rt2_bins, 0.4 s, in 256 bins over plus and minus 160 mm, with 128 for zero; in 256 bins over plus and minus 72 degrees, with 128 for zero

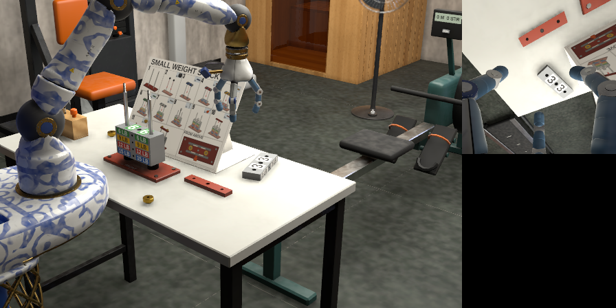R 540 -199 224, -1 0 -100, 83 56 -1, 98, tips 0 -57 146, 49 28 147, -49 28 147. Base. Camera -669 -1285 773, 68 62 -39, 67 -74 0

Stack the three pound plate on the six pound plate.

0 176 137 64 128 128 194 79 128 128 128 128 128 128 128 128 128 128 128 128
